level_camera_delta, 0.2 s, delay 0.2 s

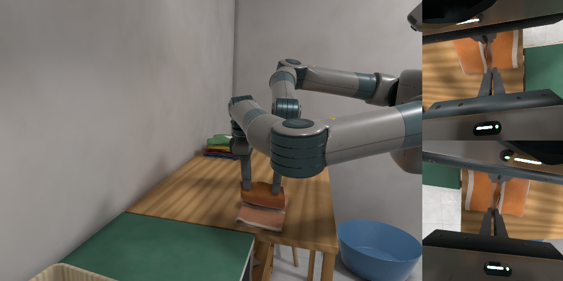R 211 384 935, 0 98 21, 29 -20 94, 7. L 122 383 961, 12 98 17, -28 19 -94, 5. Base. Camera 1254, 0 24 97, 100 -1 0

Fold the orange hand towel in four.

R486546449504500500501 L486547448505499499499 B500500500
